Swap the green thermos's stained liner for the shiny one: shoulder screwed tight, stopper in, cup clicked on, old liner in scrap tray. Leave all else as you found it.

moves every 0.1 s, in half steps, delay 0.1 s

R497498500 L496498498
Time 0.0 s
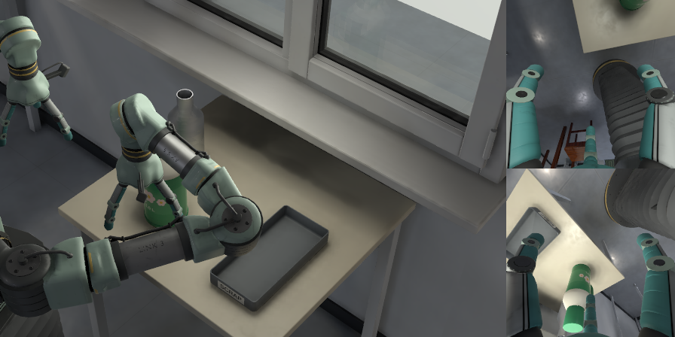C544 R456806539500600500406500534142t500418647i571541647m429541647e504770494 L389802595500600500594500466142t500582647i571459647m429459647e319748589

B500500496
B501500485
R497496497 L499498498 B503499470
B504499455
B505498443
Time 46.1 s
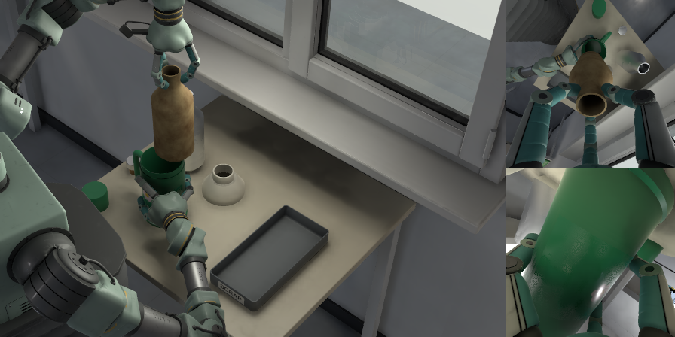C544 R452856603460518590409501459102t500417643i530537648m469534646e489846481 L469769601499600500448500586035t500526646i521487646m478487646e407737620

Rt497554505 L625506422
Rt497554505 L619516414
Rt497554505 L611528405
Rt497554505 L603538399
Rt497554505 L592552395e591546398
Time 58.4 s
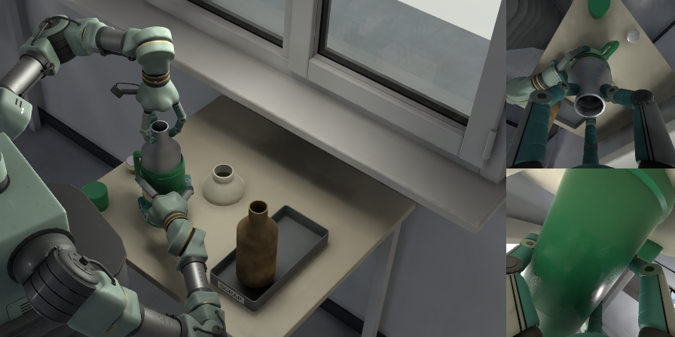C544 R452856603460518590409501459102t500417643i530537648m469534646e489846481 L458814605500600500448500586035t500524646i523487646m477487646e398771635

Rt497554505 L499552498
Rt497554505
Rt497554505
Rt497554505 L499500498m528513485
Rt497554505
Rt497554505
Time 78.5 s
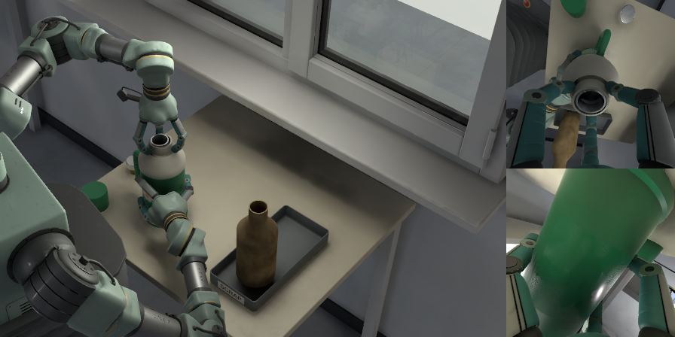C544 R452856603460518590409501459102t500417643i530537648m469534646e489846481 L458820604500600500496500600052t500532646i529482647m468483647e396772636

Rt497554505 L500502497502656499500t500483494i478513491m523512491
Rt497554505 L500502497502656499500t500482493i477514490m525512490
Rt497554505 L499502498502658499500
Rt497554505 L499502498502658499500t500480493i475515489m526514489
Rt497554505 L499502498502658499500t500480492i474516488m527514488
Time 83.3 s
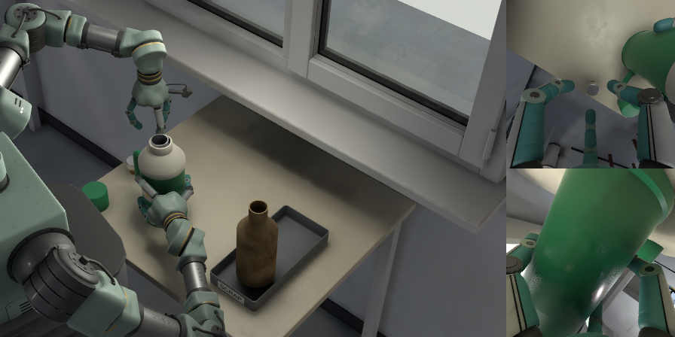C544 R452856603460518590409501459102t500417643i530537648m469534646e489846481 L447841642500600500547500412057t500537647i531482647m468482647e378768640

Rt497554505 L431602493500456500500
Rt497554505 L452588494500464500500
Rt497554505 L472560495500476500500
Rt497554505
Rt497554505
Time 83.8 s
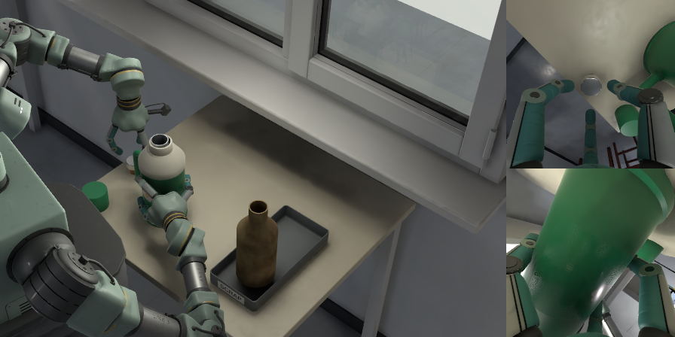C544 R452856603460518590409501459102t500417643i530537648m469534646e489846481 L434860641500600500569500428057t500537647i531482647m468482647e367779641

Rt497554505 L499502498
Rt497554505
Rt497554505
Rt497554505
Rt497554505
Rt497554505
Rt497554505 L503496497
Rt497554505
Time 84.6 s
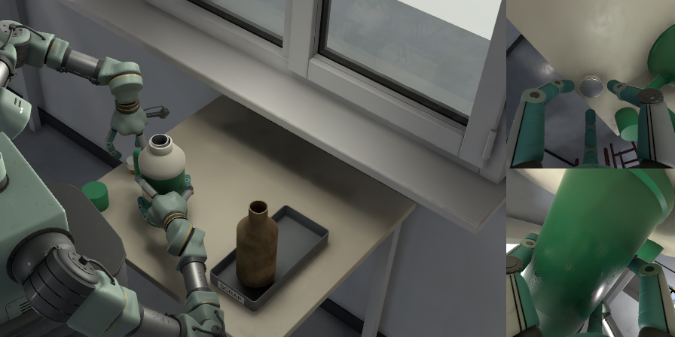C544 R452856603460518590409501459102t500417643i530537648m469534646e489846481 L434862642500600500571500429057t500537647i531482647m468482647e367780641

Rt497554505
Rt497554505 L500498497
Rt497554505
Rt497554505
Rt497554505
Rt497554505 L500506497
Rt497554505 L500522497
Rt497554505 L500536497t500494500i495503500m504503500
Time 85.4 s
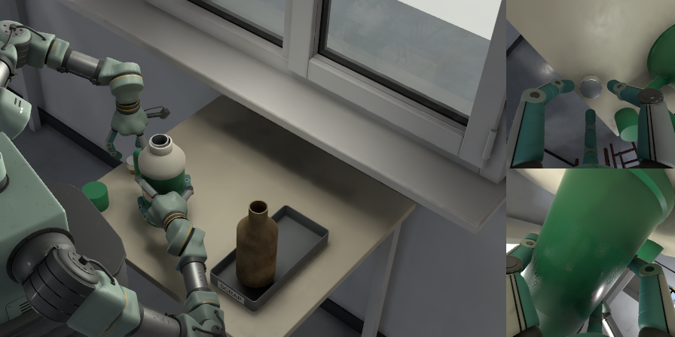C544 R452856603460518590409501459102t500417643i530537648m469534646e489846481 L434863641500600500571500429057t500537647i531482647m468482647e367780641

Rt497554505 L502546499
Rt497554505 L500540497t500494500m504503500
Rt497554505 L500526500t500494500i495503500m504502500
Rt497554505 L499512498t500494500i495503500m504502500
Rt497554505 Lt500494500i495503500m504502500
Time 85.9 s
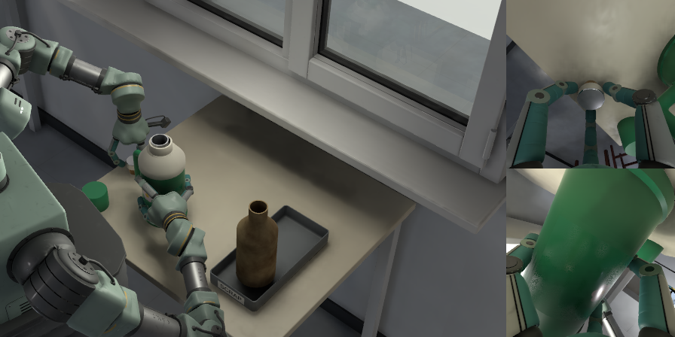C544 R452856603460518590409501459102t500417643i530537648m469534646e489846481 L434870641500600500571500429043t500529647i526485647m473485647e369784641

Rt497554505 Lt500494500i495503500m504502500
Rt497554505 Lt500496499i496502499m503502499
Rt497554505 Lt500491496i489506495m511506496
Rt497554505 Lt500486493i482510491m517510492
Rt497554505 Lt500484492i480512489m520511490
Rt497554505 Lt500485493i481512490
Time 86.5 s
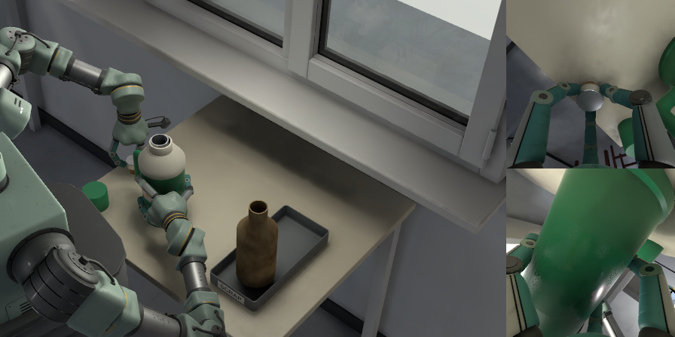C544 R452856603460518590409501459102t500417643i530537648m469534646e489846481 L434870641500600500571500429036t500524647i522487647m476486646e369784641

Rt497554505 Lm519511491
Rt497554505 L500480497t500486494
Rt497554505 L500452497
Rt497554505 L502416496
Rt497554505 L503384495
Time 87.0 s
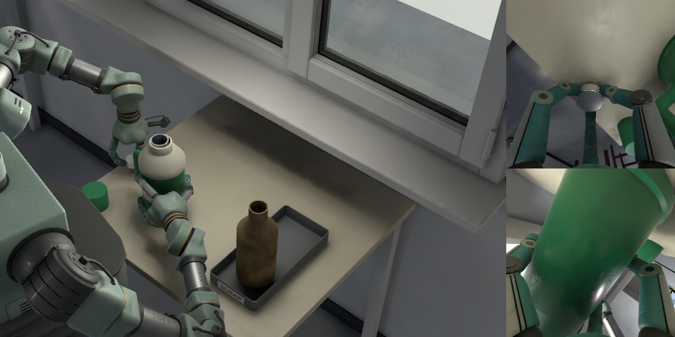C544 R452856603460518590409501459102t500417643i530537648m469534646e489846481 L434869641500600500571500429035t500524646i522487646m476486646e368783641

Rt497554505 L505364490
Rt497554505 L508354485
Rt497554505 L511354480
Rt497554505 L516354473
Rt497554505 L523356462
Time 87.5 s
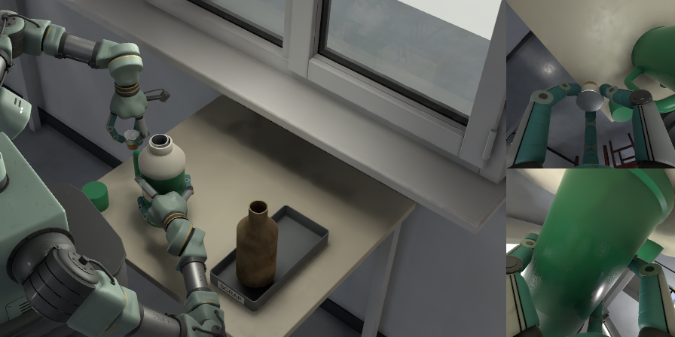C544 R452856603460518590409501459102t500417643i530537648m469534646e489846481 L435845640501600500571499429035t500524646i522487646m476486646e366772641

Rt497554505 L529358454
Rt497554505 L536366443
Rt497554505 L542374432
Rt497554505 L550388417
Rt497554505 L558402405
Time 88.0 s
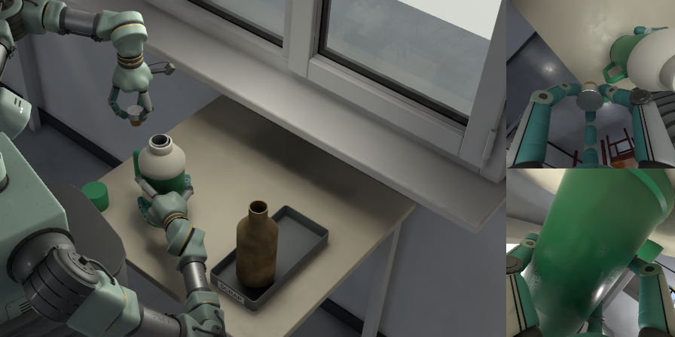C544 R452856603460518590409501459102t500417643i530537648m469534646e489846481 L441819631501600500571499429035t500524646i522487646m476486646e370758639

Rt497554505 L566424393
Rt497554505 L573448385
Rt497554505 L569476390
Rt497554505 L560506407
Rt497554505 L541530434
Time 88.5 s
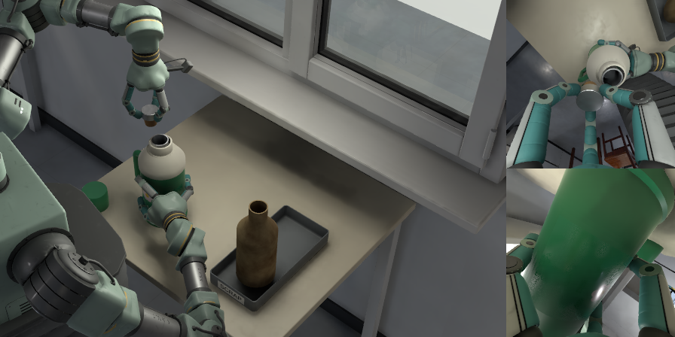C544 R452856603460518590409501459102t500417643i530537648m469534646e489846481 L453805612500600500571500429035t500524646i522487646m476486646e386749634

Rt497554505 L524548461
Rt497554505 L510552481500500500500
Rt497554505 L502550493
Rt497554505 L500538497
Rt497554505 L499524498
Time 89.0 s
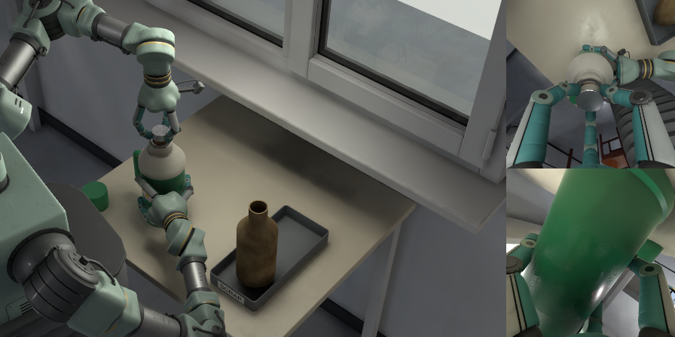C544 R452856603460518590409501459102t500417643i530537648m469534646e489846481 L459812604500600500571500429035t500524646i522487646m476486646e395754633

Rt497554505
Rt497554505
Rt497554505
Rt497554505
Rt497554505
Rt497554505 Lt500493497i490506496m510505496
Rt497554505 L499500498t500499500i499500500m501500500
Rt497554505 Lt500501500i501499500m499499500
Rt497554505 L499498498t500503500i502499500m498499500
Rt497554505 Lt500504500i503499500m497499500
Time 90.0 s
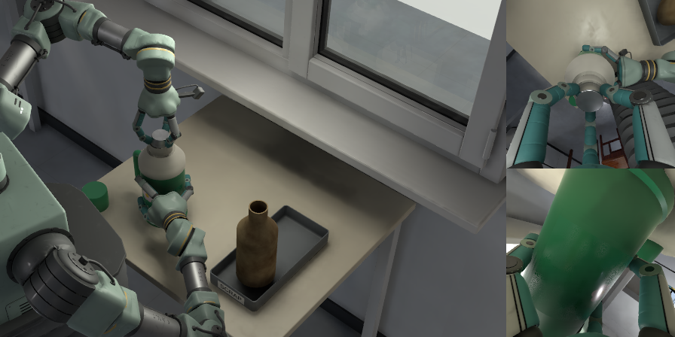C544 R452856603460518590409501459102t500417643i530537648m469534646e489846481 L459815604500600500571500429038t500525646i523486647m475485646e395755634

Rt497554505 L502494499t500509500i507497500m493496500
Rt497554505 L499478498500498500500t500517500i515492500m486492500
Rt497554505 L497452500t500519500i516491500m485492500
Rt497554505 L474432501500492500500m490494500
Rt497554505 L439424505500482500500i506497500
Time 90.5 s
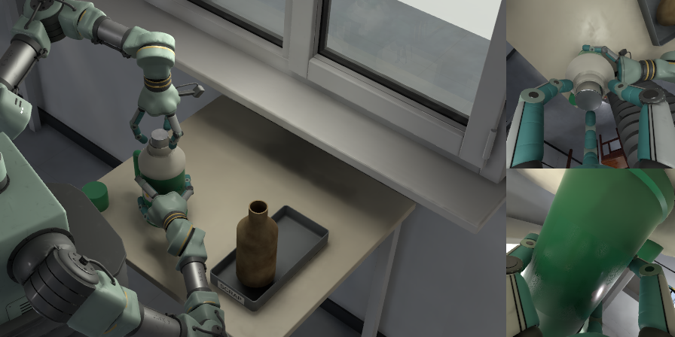C544 R452856603460518590409501459102t500417643i530537648m469534646e489846481 L459813604500600500571500430068t500541647i536479647m463479646e395754633

Rt497554505 L403438510500474500500
Rt497554505 L374464513500468500500
Rt497554505 L364500514500468500500
Rt497554505 L366534515500468500500
Rt497554505 L375564515500466503500
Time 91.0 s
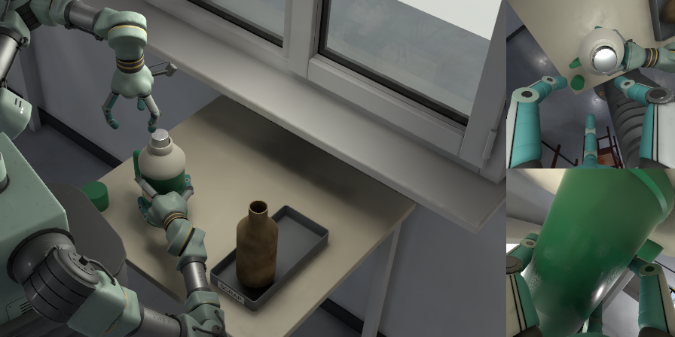C544 R452856603460518590409501459102t500417643i530537648m469534646e489846481 L442803606501600500581500442080t500548646i541476647m459476646e378750636

Rt497554505 L390588510500466503500
Rt497554505 L407608509500466503500
Rt497554505 L424622507501466502500
Rt497554505 L440632504501466502500
Rt497554505 L453636503500466500500
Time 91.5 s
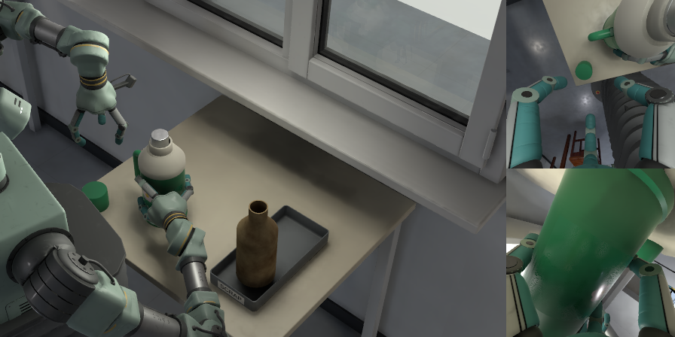C544 R452856603460518590409501459102t500417643i530537648m469534646e489846481 L421820609500600500592500461080t500548646i541476647m459476646e358762640

Rt497554505 L464640502500468500500
Rt497554505 L474642501500468500500
Rt497554505 L480636498500470500500e493564501
Rt497554505 L487622498500472500500
Rt497554505 L493592498502478499500
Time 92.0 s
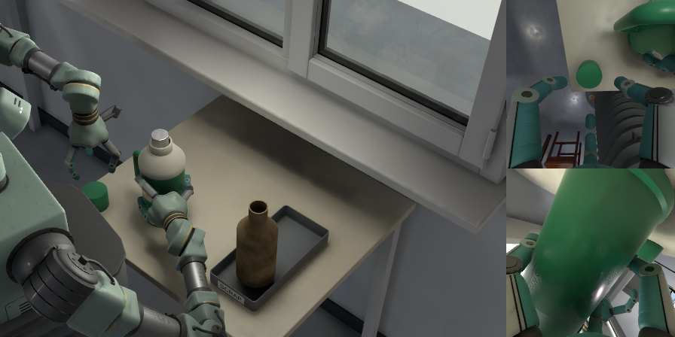C544 R452856603460518590409501459102t500417643i530537648m469534646e489846481 L414847610499600500598501482080t500548646i541476647m459476646e352777640

Rt497554505 L497554497
Rt497554505 L500524497
Rt497554505
Rt497554505
Rt497554505
